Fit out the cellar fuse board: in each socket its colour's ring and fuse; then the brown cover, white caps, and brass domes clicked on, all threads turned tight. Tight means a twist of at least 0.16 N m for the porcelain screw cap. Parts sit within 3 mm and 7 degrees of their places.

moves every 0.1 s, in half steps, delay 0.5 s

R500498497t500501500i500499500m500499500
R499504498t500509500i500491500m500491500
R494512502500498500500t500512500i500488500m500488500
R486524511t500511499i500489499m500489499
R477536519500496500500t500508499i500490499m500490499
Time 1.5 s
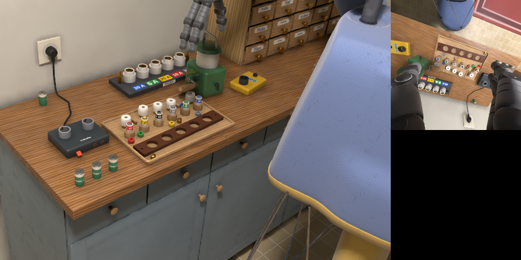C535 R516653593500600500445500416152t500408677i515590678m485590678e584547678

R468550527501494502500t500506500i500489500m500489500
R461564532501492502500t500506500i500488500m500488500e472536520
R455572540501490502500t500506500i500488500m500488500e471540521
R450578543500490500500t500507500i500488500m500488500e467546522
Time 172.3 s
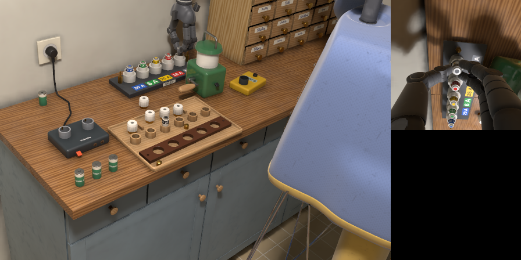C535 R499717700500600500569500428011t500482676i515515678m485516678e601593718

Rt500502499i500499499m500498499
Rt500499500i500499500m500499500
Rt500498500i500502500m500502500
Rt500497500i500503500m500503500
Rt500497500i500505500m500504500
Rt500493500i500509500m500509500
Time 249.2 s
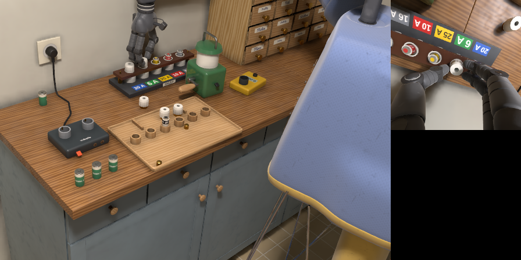C535 R466715669500600500456500410030t500473676i515525678m485525678e566593701

R499496496501396502500
R499496496501396502500e490472475
R500496497501396502500
R501496494501396502500
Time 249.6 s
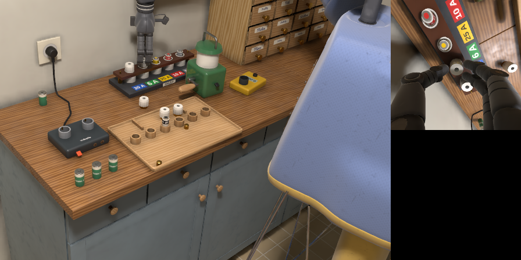C535 R466715669500600500527500404030t500473676i515526678m485525678e565588698

R501498494500394500500e487470469
R501498494502392499500
R502496496501392502500
R502496493501392502500
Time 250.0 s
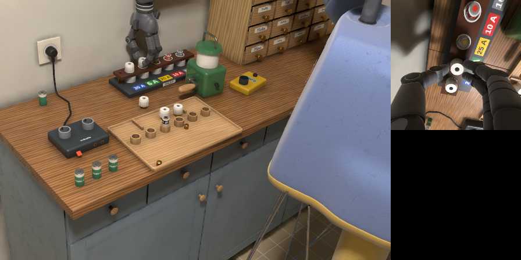C535 R466715669500600500586500448030t500473676i515526678m485526678e564581693

R503496497501392502500e488468463
R502498496500392500500
R502500496500394500500
R502504496500398500500
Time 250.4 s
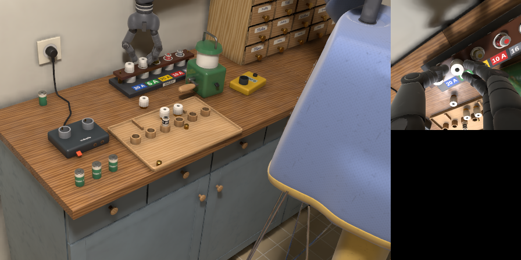C535 R465715669500600500595500532030t500473676i515526678m485526678e562571685

R502504499501400502500e491498489
R503504497501402502500e497510505
R504504499500414500500e498514510
R502502499500448500500
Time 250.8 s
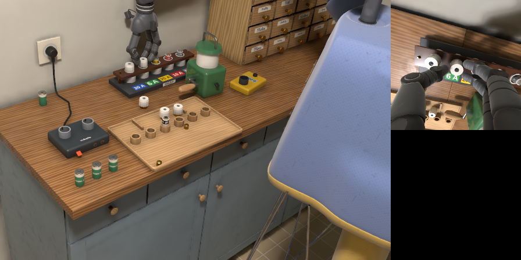C535 R466715668500600500553500585030t500473676i515526678m485526678e560565679

hold
hold
hold
R502498496500506500500t500504500i500494499m500496500e499516514
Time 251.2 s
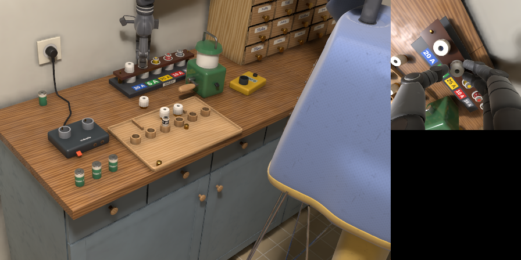C535 R466717668500600500483500599030t500473676i515526678m485526678e559563675

R502498496500516500500i500494499e502526527
R500498497500532500500t500504500i500495500m500501500e507544546
R500496497500550500500i500498499m500498499e508548551
R500498497500576500500t500508497i500494498m500492498
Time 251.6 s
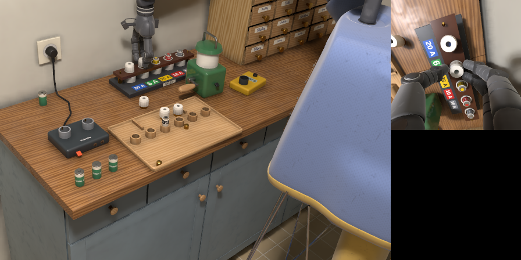C535 R466717668500600500461500592031t500473676i515526678m485526678e559563675

R499498498500598500500t500514494i500489496m500487496
R500498497499606498500t500516494i500488496m500487496
R500498497499606498500t500516494i500487496m500487496
R500498497500604500500e500538526
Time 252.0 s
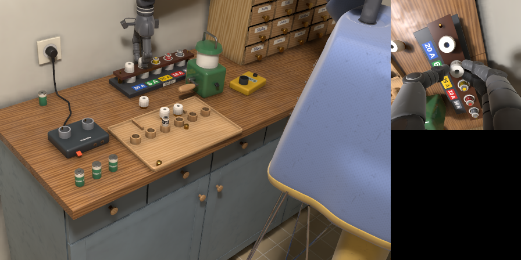C535 R466717668500600500472500596026t500475677i515522678m485525678e560567680

R500496497500604500500
R500496497500604500500
R500498497499604498500
R500496497500604500500e499538521
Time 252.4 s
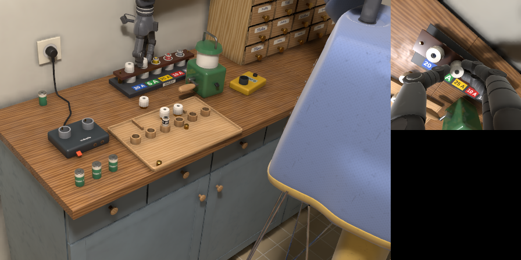C535 R466717668500600500543500590023t500477676i515521678m485523677e563578691

R500496497500604500500
R502496496500604500500e501536520
R500498497500604500500
R500498497500604500500e501534517
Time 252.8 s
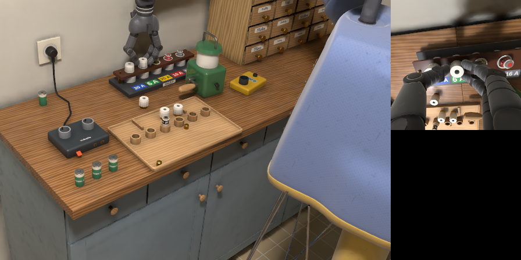C535 R466717669500600500590500544022t500477676i515521678m485523677e563583695

R500496497498604501500
R500498497498604501500
R500498497500604500500e499534514
R499498496499604498500
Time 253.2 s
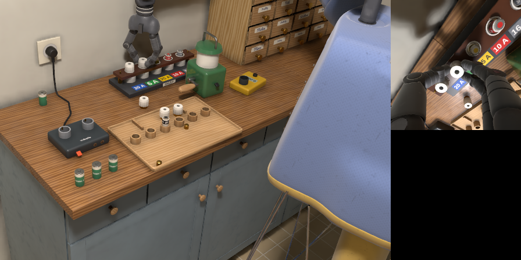C535 R466718669500600500593500462022t500477676i515521678m485523677e564592700

R499496496500602500500e498528510
R499498496500600500500
R499498496500600500500
R500496497500600500500e500528510
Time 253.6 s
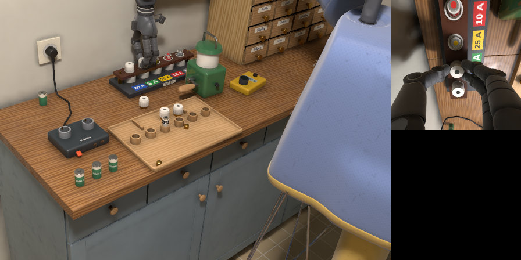C535 R466718670500600500550500413022t500477676i515521678m485523678e565598703

R499498498500600500500
R497500497500600500500
R497498497502600499500e493524504
R497498497500594500500e493496495
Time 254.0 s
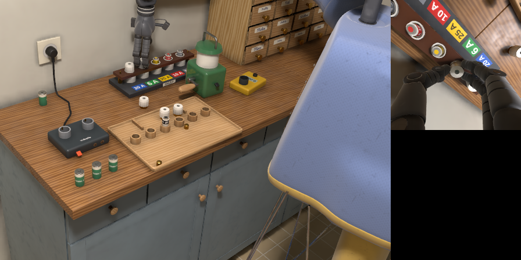C535 R467718669500600500479500402022t500477676i515521678m485523678e565603706

R497498497500586500500e496464485
R499498498502572499500e494446477
R499498498502554499500e490444472
R499498498500534500500e494460479
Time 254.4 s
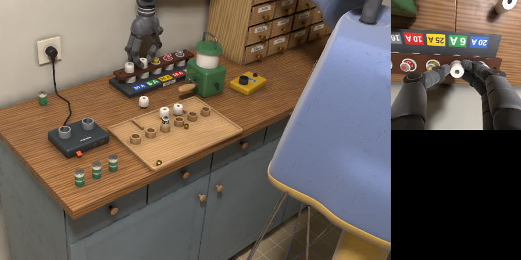C535 R467718669500600500420499441022t500477676i515521678m485523678e566609708

R500496500
R500496500500504500500
hold
Ri500489496
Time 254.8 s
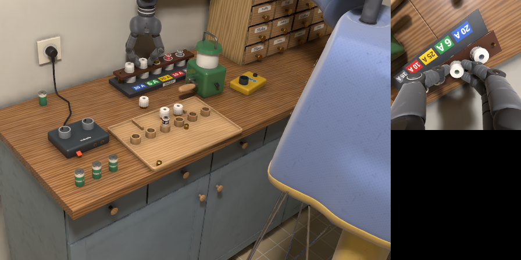C535 R467718668500600500400500502022t500477676i515520678m485523678e565600705

Rt500508497i500495498m500494498
R500496500t500499500i500501500m500501500
R500494500t500498500i500502500m500502500
Rt500497500i500503500m500503500
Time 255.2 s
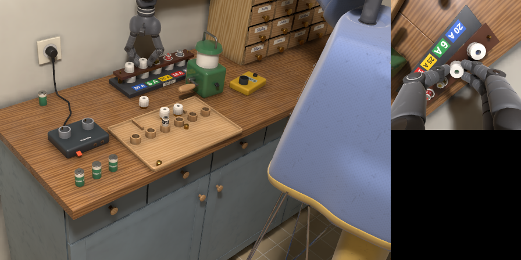C535 R467718668500600500401500512022t500477676i515520678m485523678e566598704

R502484499t500497500i500503500m500503500
R500472497t500495500i500506500m500504500
R501460494500496500500t500496500i500506500
R501458492500492500500i500504500m500502500
R503466485502474499500e498476488
R503482475502452499500m500501500e492476484
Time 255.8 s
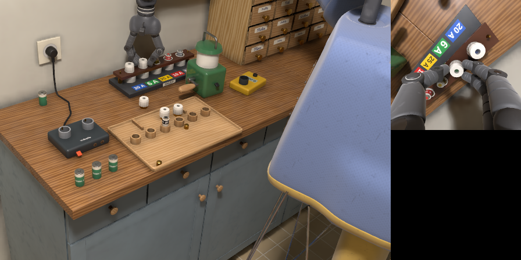C535 R467718669500600500401500513028t500474676i515523678m485525678e566597704

R503494459500430500500e488478482
R505498449500412500500e486478480
R508496437501402502500e484474474
R507498427501398502500e479472468
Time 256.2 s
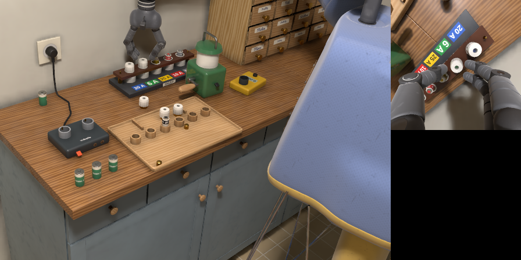C535 R467711668500600500401500510037t500469676i515529678m485528678e567594703

R509498420500398500500e476472465
R508498418500398500500e472474463
R508508418500400500500e471478464
R509522420500400500500e467486463
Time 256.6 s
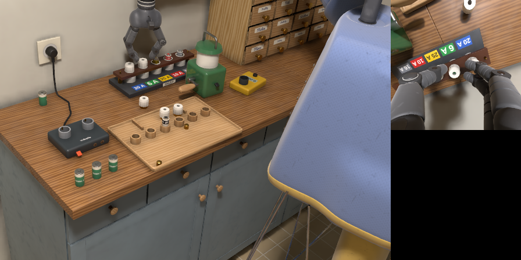C535 R467709661500600500407500464038t500469676i515529678m485529678e565588699

R509534426500398500500e462494464
R507542432500398500500e462498464
R506540444500408500500e465500467
R506538457500420500500e471504474
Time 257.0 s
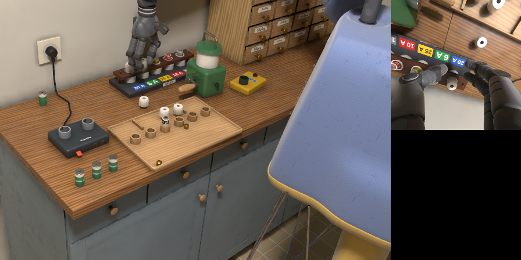C535 R469709644500600500464500407038t500469676i515529678m485529678e559580689

R504526471500442500500e479506484
R503520482498466501500e486508493
R502510490498484501500e493508498
hold
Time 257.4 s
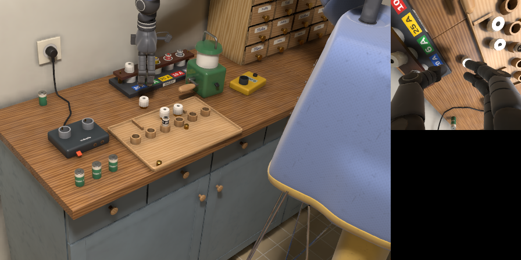C535 R471716631500600500527500404038t500469676i515529678m485529678e553578683

R500498497
hold
hold
hold
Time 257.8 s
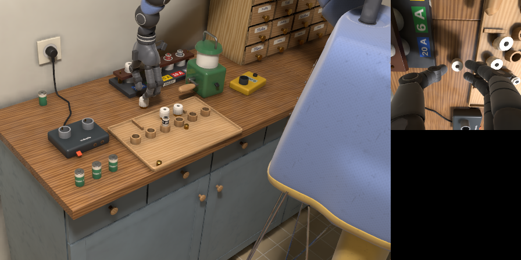C535 R472723624500600500566500425038t500469676i515529678m485529678e549578678

hold
R500506497
R500514497
R500524497
R502526499
R502524499
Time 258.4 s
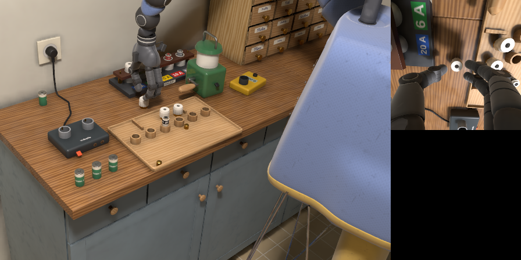C535 R472723624500600500567500426038t500469676i515529678m485529678e549578678

R500518497
R500512497
hold
hold
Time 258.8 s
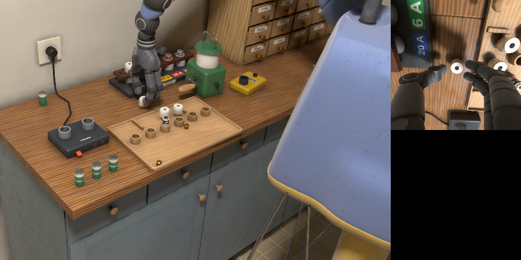C535 R471728624500600500567500426038t500469676i515529678m485529678e547581679

hold
Rt500504500i500495500m500495500
hold
Rt500504500i500495500
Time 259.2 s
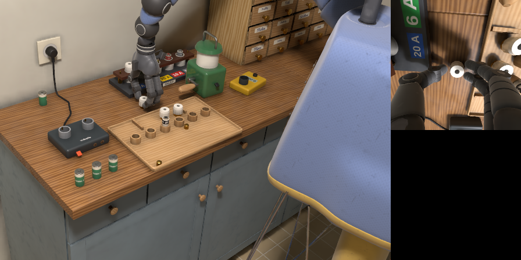C535 R471731624500600500567500426038t500469676i515529678m485529678e546583679

Rt500504500i500495500m500495500
Rt500504500i500495500
Rt500499500i500495500m500499500
Rt500502499i500498499m500499499
Rt500507498i500496498m500495498
Rt500510497i500495498m500494498
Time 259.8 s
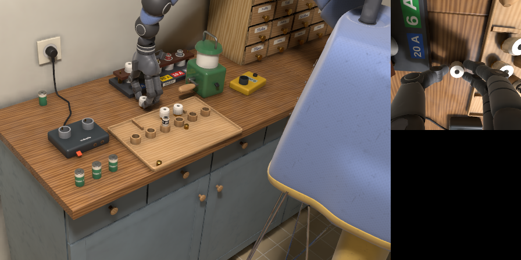C535 R471731624500600500567500426030t500473676i515525678m485525678e546583679

Rt500507498i500496499m500495499
R500490497t500507498i500494498m500494499
R500476497t500507498
R502448499500498500500t500508498e516470494
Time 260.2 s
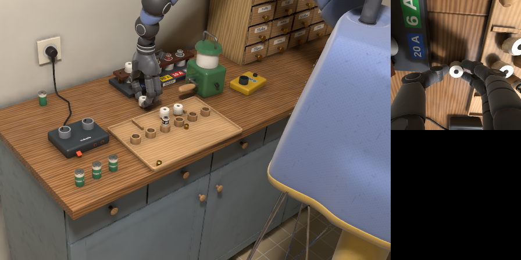C535 R471731624500600500567500426027t500473677i515522678m485523678e546583679

R503418503500492500500m500494498e529448492
R503402510501476502500t500509497i500493498m500493498
R505406525502452499500
R505428540502432499500t500510497i500492498m500492498
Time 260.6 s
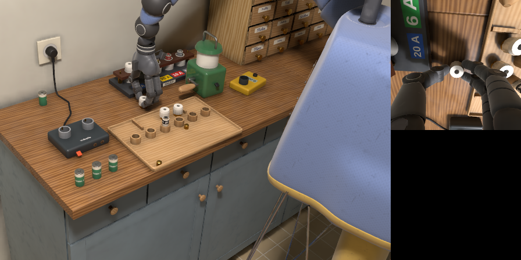C535 R471731624500600500567500426025t500475676i515522678m485523678e546583679

R504458556500420500500t500511496i500491497m500491497e539458497
R508482566500414500500e533468499
R510492572502410499500e528474500
R510494575503410500500e524470491
